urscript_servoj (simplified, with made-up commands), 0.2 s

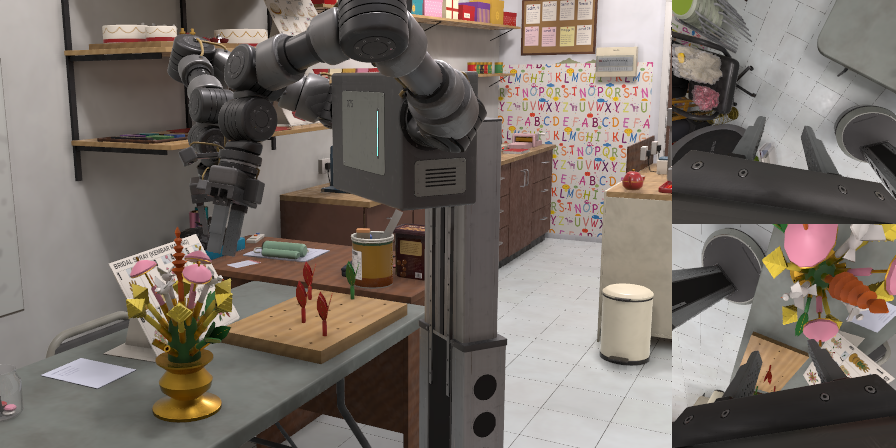R joints 112 22 -117 125 -73 17 114, 395 -213 421, -15 -19 -97, 95 -29 -10, 64. L joints 125 39 -126 116 -72 0 -56, 535 341 497, 29 17 -94, -57 -76 -31, 51. Torso joints 933. Base. Camera 837 1549 769, -37 -91 -19, -92 38 -2
right: servoj([1.9542, 0.3820, -2.0504, 2.1877, -1.2672, 0.2906, 1.9921])
right: rq_move(106)
left: servoj([2.1878, 0.6821, -2.1983, 2.0323, -1.2488, -0.0040, -0.9854])
left: rq_move(138)
set_torso([0.933])
set_base([0.000, 0.000, 0.0000])

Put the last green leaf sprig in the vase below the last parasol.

right: servoj([1.9550, 0.3841, -2.0500, 2.1920, -1.2670, 0.2893, 1.9945])
left: servoj([2.1892, 0.6817, -2.1975, 2.0357, -1.2499, -0.0042, -0.9819])
set_base([0.000, 0.000, -0.1146])
